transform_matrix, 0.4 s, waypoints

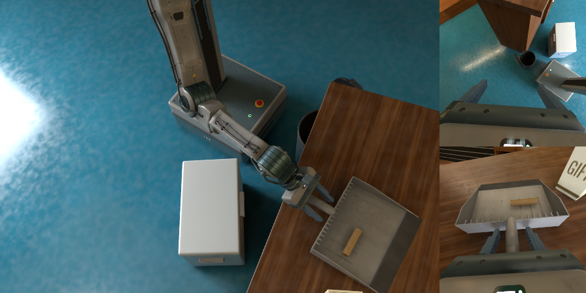R 811 -513 996, 76 3 -65, 4 -100 0, 55. L 442 386 1284, 34 -27 -90, -83 -54 -15, 110. Camera 891 -876 2113, -35 29 -89, 80 59 -13
right matrix: 0.647 0.037 0.761 0.811 0.023 -0.999 0.029 -0.513 0.762 -0.002 -0.648 0.996; gripper: 0.055
left matrix: 0.444 -0.828 0.343 0.442 -0.798 -0.539 -0.268 0.386 0.407 -0.155 -0.900 1.284; gripper: 0.110

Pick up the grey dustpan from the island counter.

right matrix: 0.647 0.036 0.762 0.813 0.022 -0.999 0.028 -0.513 0.762 -0.001 -0.647 0.993; gripper: 0.015
left matrix: 0.444 -0.828 0.344 0.442 -0.799 -0.539 -0.268 0.386 0.407 -0.156 -0.900 1.284
